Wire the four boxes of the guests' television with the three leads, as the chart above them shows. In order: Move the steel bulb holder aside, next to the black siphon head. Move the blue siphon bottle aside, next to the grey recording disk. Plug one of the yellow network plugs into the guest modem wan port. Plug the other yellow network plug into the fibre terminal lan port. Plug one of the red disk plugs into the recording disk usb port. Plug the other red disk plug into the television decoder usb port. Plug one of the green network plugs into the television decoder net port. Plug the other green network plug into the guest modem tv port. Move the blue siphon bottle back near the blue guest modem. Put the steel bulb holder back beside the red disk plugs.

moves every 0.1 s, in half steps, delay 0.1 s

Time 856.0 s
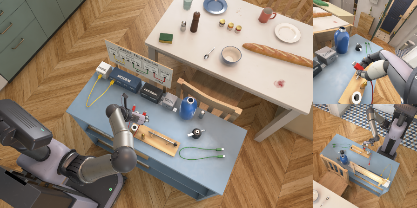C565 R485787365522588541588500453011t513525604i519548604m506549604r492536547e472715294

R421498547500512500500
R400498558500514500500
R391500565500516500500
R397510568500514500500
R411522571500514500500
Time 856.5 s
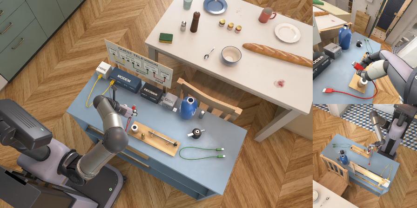C565 R469787374526588539584500445011t512525604i519548604m506549604r492536547e464710310

R444546575500510500500
R473566578500508500500
R503582576500506502500
R522592572
R539596558
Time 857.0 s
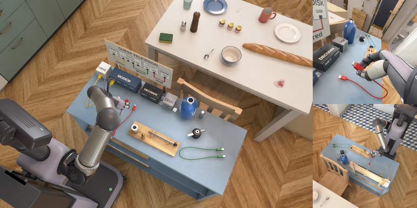C565 R461798389528589537580500439011t512525604i519548604m506549604r492536547e455716332

R551596544
R562594531500496500500
R569590520498496500500
R577580507496492502500
R586566494494490505500
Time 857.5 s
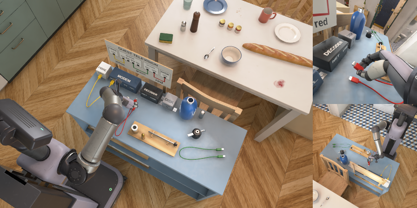C565 R472817398527589536580500440011t512525604i519548604m506549604r492536547e457729343

R594546479493488505500
R603530466491486507500
R606518460489484507500
R608510455489484507500
R606508458487486510500t503519494i499491496m498493497
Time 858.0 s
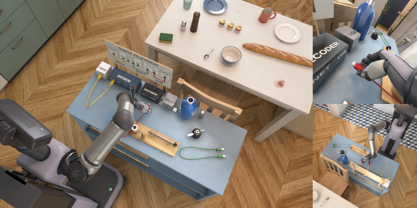C565 R491826393520592533585500448011t512525604i519548604m506549604r492536547e467735338

R602506460487490512500
R593506469487494514500
R582504479487498514500
R562502493
R543500507495500507500
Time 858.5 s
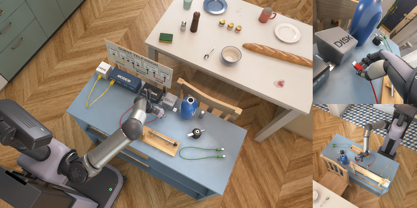C565 R511828386511596526588503452011t513525604i520548604m504549605r492536547e475737329

R524498513
R512498515
hold
hold
hold
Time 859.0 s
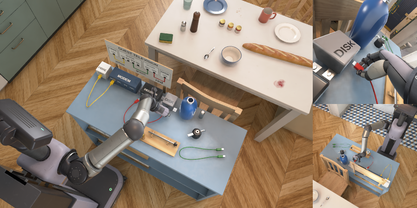C565 R515828388508597524588504452011t513525604i520548604m504549605r492536547e477740330

hold
hold
hold
hold
hold
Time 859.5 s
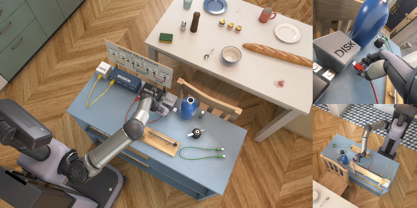C565 R515828388508597524588504452011t513525604i520548604m504549605r492536547e477740330

hold
hold
hold
hold
hold
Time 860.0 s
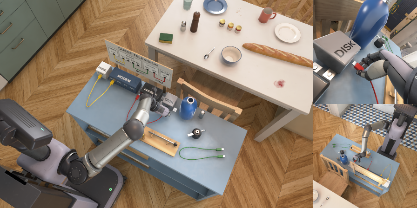C565 R515828388509597524588504452011t513525604i520548604m504549605r492536547e477740330

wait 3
R502498504498498498500
R505498507496498496500
R505500511
R506500513
R503498512
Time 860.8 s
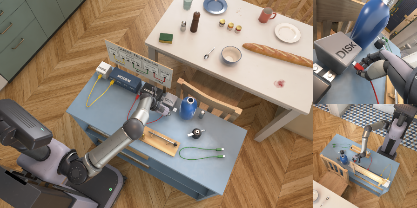C565 R516828389509597523588502453011t513525604i520548604m504549604r492536547e476741331

R503498510
R501496508
R501498508
hold
hold
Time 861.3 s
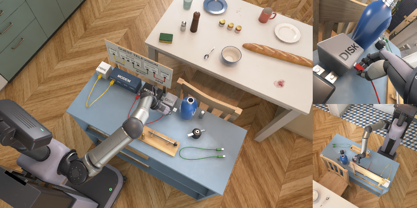C565 R517828390510597522588502453011t511525604i520548604m504549605r492536547e476742332

hold
R501494508487500506500t506529487i497486494m500488494
R499490512477500511500t507537480i496482491m500484491
R500490516477500511500
R500494518t508537480i496481491m500482491
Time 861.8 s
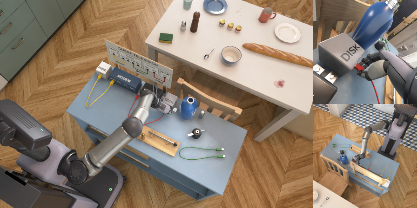C565 R517828391507599515588501452010t511526604i520548604m504549605r492536547e475744334

R498498520m500482490
R499500522498498502500i496480490
R497500527
R497500530
R495500531502498500500
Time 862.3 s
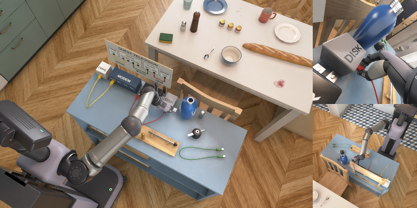C565 R517827392504599510588501452010t510527604i519548605m507549605r492536547e474747337

R495500525
R499498522t508537479i497482491
R501498522
R502498520
hold
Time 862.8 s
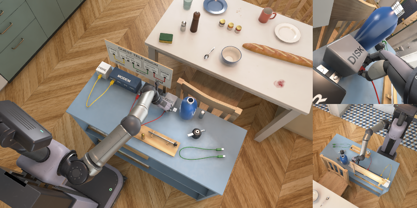C565 R517827394504599510588501452009t508527604i521549605m507549605r492536547e473748338

hold
R501498506
R500498496t507529487i496486494m498486493
R499498494t502511497i499495498m499495498
Rt499500500i500501500m499501500
Rt499499500i501502500m499502500
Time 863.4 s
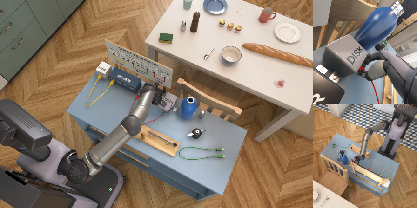C565 R517827393504599510588501453011t509526604i521549605m508549605r492536547e474747337

Rt499498499i500503500m500503500
Rt500497499i500504500m500504500
Rt502494500i500508500m499507500r500499504
Rt504495500i499506500
Rt503498501m499504500r500499505
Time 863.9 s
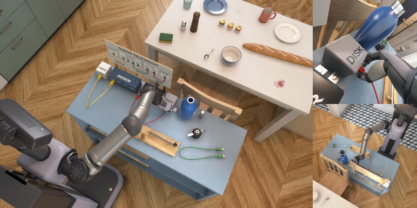C565 R518827393504599511588502453024t509520604i521556605m507556605r492535549e474746336

R498498500m499502500r500499504
R498498498t501501500r500499504
R498492496t501501500m499500500
R495484493502500498500t501501500
R490474487509500495500
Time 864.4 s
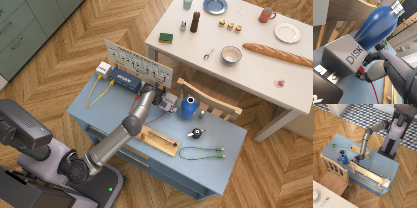C565 R518827393504599511588502453027t512519604i520558605m505559605r492534555e474746336

R486468480519500488500
R479466476528500483500
R477468472536500478500
R477474476534500480500
R482482480528500485500
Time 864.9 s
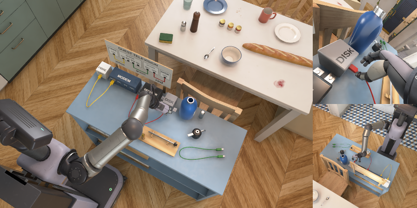C565 R515821389514596526588500453026t512520604i520558605m505559605r492534555e475737330

R487488489519500490500
hold
R496496498
hold
hold
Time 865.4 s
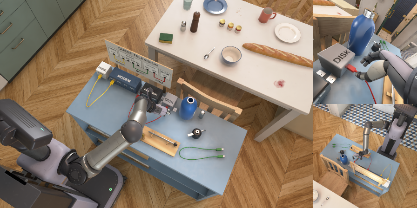C565 R514819388519591536588500453026t512520604i520558605m505559605r492534555e476733325

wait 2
R485496510
R470494522500500498500
R444486543502500496500
R420478557503498494500
R397472568505496493500
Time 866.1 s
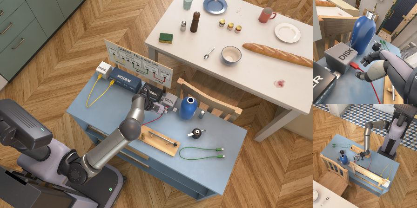C565 R509818392520591536588499453026t512520604i520558605m505559605r492534555e474732328

R383474570506496495500
R375488567508496497500
R372508561
R375532551506498499500
R386548541506498499500
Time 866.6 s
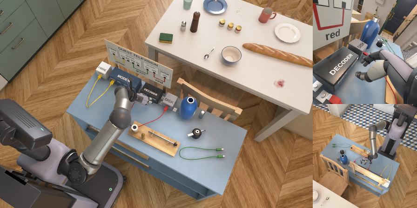C565 R486816405522589540589498455026t512520604i520558605m505559605r492534555e464731339

R407552529
R432544520504498502500
R459528511
hold
hold
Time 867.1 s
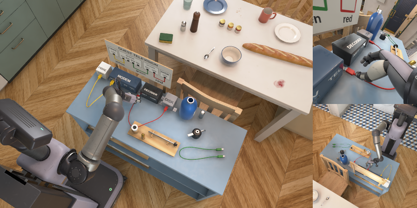C565 R471825410521588543590500456026t512520604i520558605m505559605r492534555e456737348

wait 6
R500498498
hold
hold
R502504502494500503500
R505510507485500508500
R508518515475500511500
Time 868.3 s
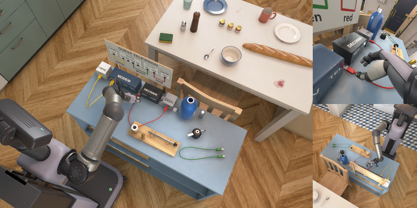C565 R471825410521588543590500456026t512520604i520558605m505559605r492534555e456738349

R510524521469500514500
R511528523466500516500
R511528523466500518500
R508528519470500516500
R506526515477500511500
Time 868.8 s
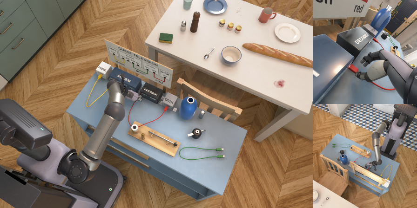C565 R473830414512596524590500456026t512520604i520558605m505559605r492534555e455746352

R503522510
R503516506
R500510502
hold
hold
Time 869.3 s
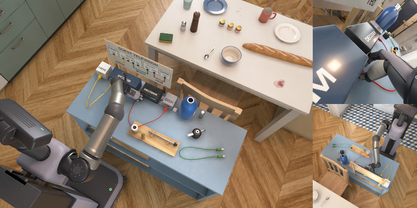C565 R474834415507599514590500456026t512520604i520558605m505559605r492534555e454753355

Rt500504500i500497500m500497500
Ri500496500m500496500
Rt500504500
Rt500504500i500496500m500496500
Rt500504500i500496500m500496500
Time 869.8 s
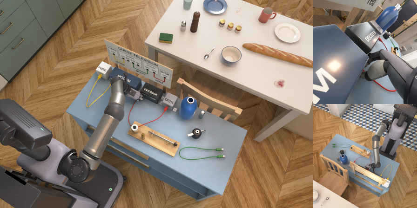C565 R474835415508599514590499456018t513524604i520555605m505555605r492534555e454754355

Rt500504500i500496500m500496500
Rt500499500i500496500m500496500
Rt500504499i499499500m500499500
Rt501512496i499496498m500497498r500500498
Rt502520493i499494497m500494497
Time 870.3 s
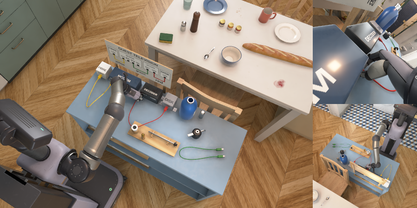C565 R474835415508599514590499456014t513526605i520551605m505552605r492534555e454753355

Rt502519493i499492497m499493497r500500497
Ri498491497m499492497
Rr500500498
R498500498r500500498
Rr500500498
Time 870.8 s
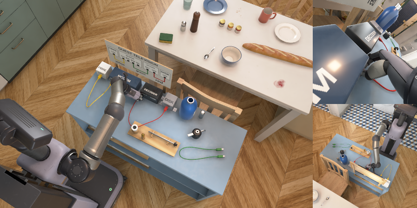C565 R474835416508599514590499456011t513528604i519552605m505552604r492534551e454754355

hold
Rr500500498
R498498498
R498496498
R495490493502500500500r500501499
R490484483506500499500
R487478471511500495500
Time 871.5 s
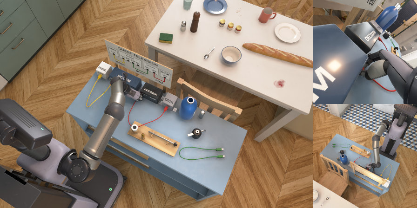C565 R474834415508599515590500456011t513528604i519552605m505552604r492534548e454753354

R487474459517500492500
R500472448523500487500t501517494r500501499
R519472439527502487500
R539474433532502484500
R553476432534504482500
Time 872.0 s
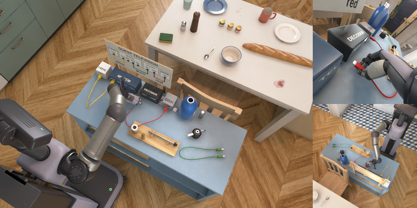C565 R474829407514595528590500456011t512528604i519552605m505552604r492536547e458742349

R559478431536504482500
R561478431536504482500
R553480438532504484500
R543482451527504487500
R528488467519502490500
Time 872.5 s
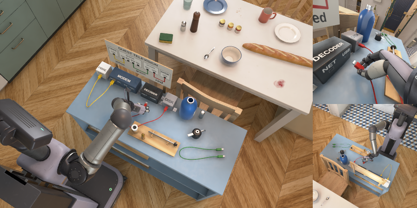C565 R486825394526583549589500454011t512528604i519552605m505552604r492536547e465733339

hold
hold
hold
R498498498
hold
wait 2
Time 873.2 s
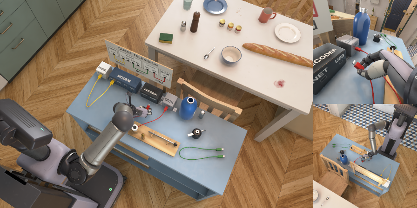C565 R489824391529579554588500453011t512528604i519552605m505552604r492536547e467731336

R500500502494500503500
R501502508487500506500
R504506514477502509500
R506508517467502512500
R506508519461502514500
R506508521459500515500t500517494
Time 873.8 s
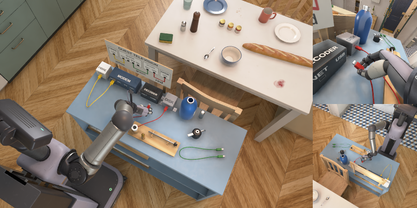C565 R490825393526585546588498452011t512528604i519552605m505552604r492536547e466732337

R506510521461500514500
R509508523465502514500
R509508523475502511500
R509504525485502508500
R508500521
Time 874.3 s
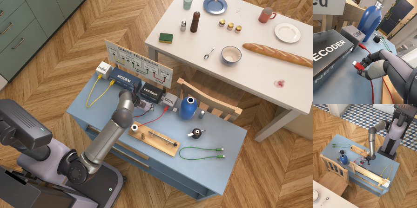C565 R492827396518596522588495452011t511528604i519551605m505552604r492536547e465737342

R508498517
hold
R501498506
hold
hold
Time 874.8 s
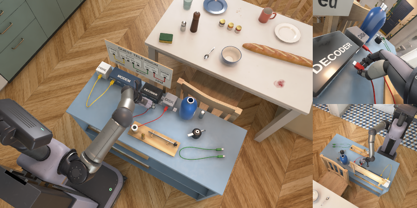C565 R493828399516597519588495452011t511528604i519551605m505552604r492536547e465740343

hold
hold
Rt502518493m500491496
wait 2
R500500504502504500500
R503500508506508497500
R505500511506508497500
R505500511
R505498511
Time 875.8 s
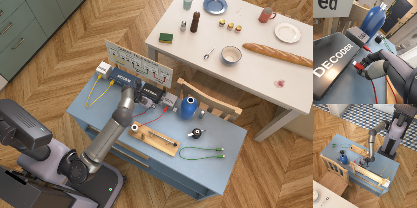C565 R494828401517596521586495449011t511528604i519551605m505552604r492536547e464741344

R503498510
hold
hold
hold
hold
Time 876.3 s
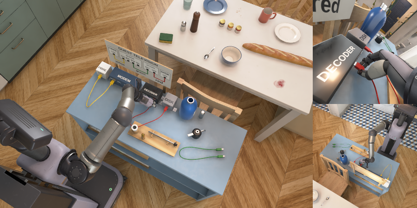C565 R495828402518596521586496449011t511528604i519551605m505552604r492536547e464743345

R501494506489500505500t505527487i499486494m499486493
R501492510481500510500t506533482i498482493m499483491
R502492514479500510500t507534481i497482492m500482490
R500494516t507534481i497482492m502482491
R500498520i499480491m504483491
R499498522
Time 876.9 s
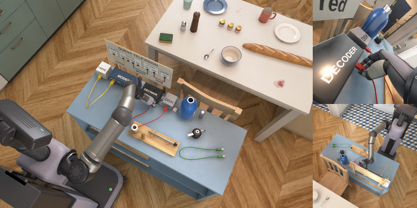C565 R495827403513598512586495449009t510530603i517552605m500551604r492536547e463745347

R497500529t507531483m502481490
R496500533i501478490m500479489
R497500527
R501498524
R502498520
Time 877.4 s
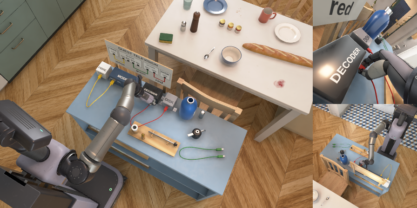C565 R495827405513599510585494448010t510530603i517553605m503552605r492536547e462748348

R504498518t508534480i499479491m502482490
R504498518
hold
Ri493481492m505483491
hold
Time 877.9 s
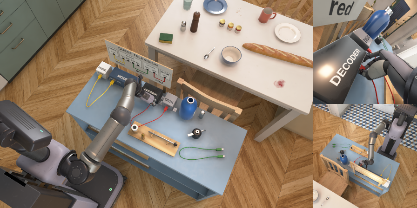C565 R496827405513599510585494448009t509530603i524551605m499552605r492536547e462749349

R500498516
Rt511532481i501478490
R496498502
R497498490
R496498484502500502500t506518493i503487496m504489496
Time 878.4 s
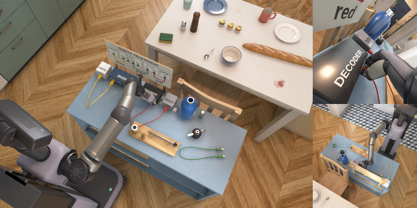C565 R496827406513599511586494449010t506531603i513553605m499553605r492536547e462749349

R496498484t499500500i501500500m500500501
Rt498499499i499502500m499502500
Rt498499499i499503500m498503499
Rt499498499i499504500m498504499
Rt501493500i500505500m501505500r500499502
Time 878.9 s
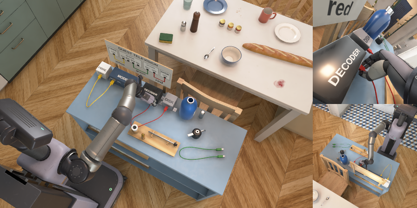C565 R496827405512599512586496449015t506528603i514555605m498555605r492536547e463746347

Rt504492501i503503500m504503500r500499504
Rt505495501i504501500m505501500r500499505
R498494498t504498501i504500500r500499505
R495488494t503499501i503500500m503500500r500499504
R493480491504498498500i502500500r500500503
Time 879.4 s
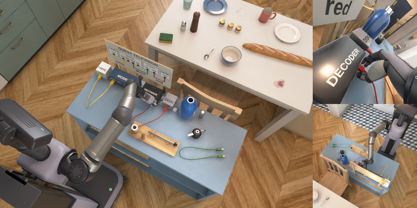C565 R496827404512599512586496449026t511520604i517559605m503559605r492534552e463746347

R488474483511498495500m502500500
R485468478521496492500i501500500
R481466474531494488500
R481470474535492488500e504436461
R479476478531492490500
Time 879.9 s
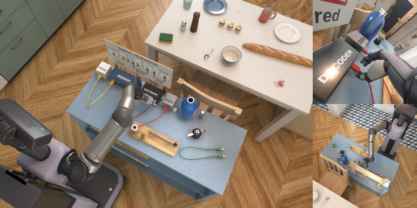C565 R494823402516597521587497450027t512520604i520559605m505559605r492534555e465739342

R486484483523496493500
R491490489
hold
hold
hold
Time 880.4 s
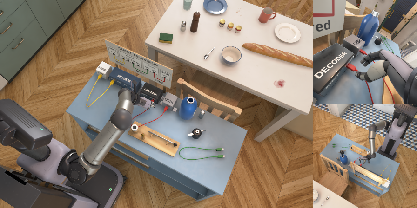C565 R492819399519591536588500453027t512520604i520559605m505559605r492534555e465731338

hold
R501504506490498503500
R507510511483498508500
R514520517471498513500
R518526520464498518500
R518530520464498518500
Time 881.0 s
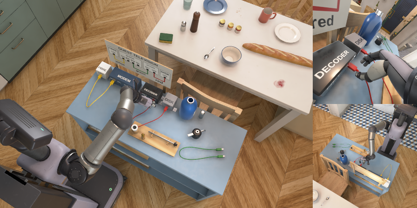C565 R493821400515595527588500453027t512520604i520559605m505559605r492534555e465734339

R514530519470500518500
R510528513481500510500
R505524507
R500516504
hold
